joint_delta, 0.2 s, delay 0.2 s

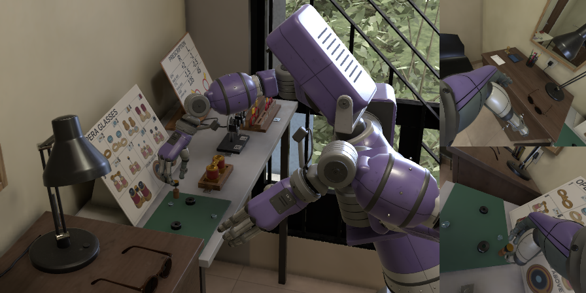R joints 118 60 -100 85 110 -48 -34, 574 -264 72, 0 0 -100, 64 76 0, 27, tips 15 26 124, 24 67 125, 6 67 125, -10 40 66. L joints 102 138 -37 133 123 -62 80, 296 363 382, 48 -57 -67, -62 -76 20, 96, tips 15 12 123, 21 -106 124, 4 -106 125, -13 -107 122. Torso joints 410. Base. Camera 162 1536 1169, 14 -87 -48, -99 -14 -2

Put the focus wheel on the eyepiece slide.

R490499501497499508495501t500500500i500500500m500500500r500500500 B500500500
